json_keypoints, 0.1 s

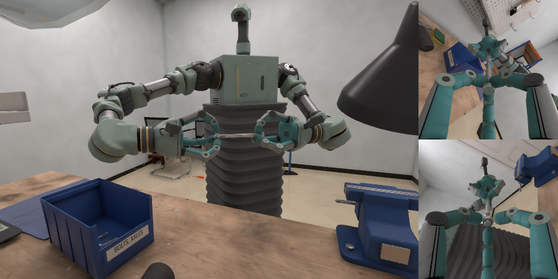R 468 -313 257, 9 99 -4, -12 -3 -99, 22, tips 0 -19 133, 16 9 133, -16 9 132. L 477 -217 254, -9 -100 3, 0 3 100, 4, tips 0 11 132, 9 -4 132, -8 -4 132. Camera 933 -500 354, -92 33 -20, 34 94 -3
{"right": {"points": [457.5, -432.0, 262.6, 470.9, -312.0, 278.0, 465.8, -313.3, 236.7], "thumb": [0.0, -18.8, 132.8], "index": [16.2, 9.2, 132.7], "middle": [-16.5, 9.5, 132.4]}, "left": {"points": [487.9, -97.8, 250.3, 477.5, -216.9, 266.2, 477.4, -217.7, 242.4], "thumb": [0.0, 10.6, 131.6], "index": [8.9, -4.2, 131.9], "middle": [-8.3, -4.2, 132.4]}}

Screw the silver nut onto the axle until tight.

{"right": {"points": [457.8, -432.1, 262.6, 468.3, -311.9, 278.4, 468.2, -313.5, 237.0], "thumb": [0.0, -18.7, 132.9], "index": [15.9, 9.1, 132.7], "middle": [-16.4, 9.5, 132.1]}, "left": {"points": [487.8, -97.9, 250.4, 477.4, -216.9, 267.4, 477.3, -217.8, 241.6], "thumb": [0.0, -5.5, 117.1], "index": [-10.1, 8.7, 112.9], "middle": [10.7, 8.8, 113.4]}}
